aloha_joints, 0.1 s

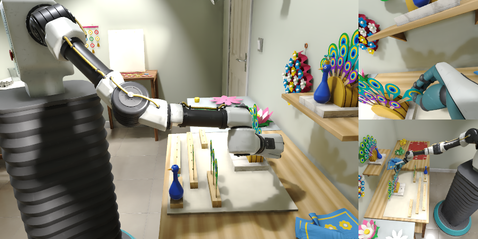R joints 20 47 52 104 -37 -4, 542 -546 929, 55 62 -56, 77 -63 6, 0, tips 15 40 124, 23 51 125, 6 51 125, -10 42 56, -22 41 51. Torso joints 445. Base. Camera -149 -1041 1332, 53 77 -35, 82 -57 -4
[0.345, 0.824, 0.903, 1.811, -0.646, -0.078, 0.00, 0.015, 0.040, 0.124, 0.023, 0.051, 0.125, 0.006, 0.051, 0.125, -0.010, 0.042, 0.056, -0.022, 0.041, 0.051, 0.445, 0.000, 0.000, 0.000]

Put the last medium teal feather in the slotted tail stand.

[0.362, 0.787, 0.892, 1.776, -0.632, -0.081, 0.00, 0.016, 0.056, 0.118, 0.021, 0.042, 0.122, 0.005, 0.043, 0.121, -0.010, 0.043, 0.056, -0.021, 0.041, 0.051, 0.445, 0.000, 0.000, 0.000]
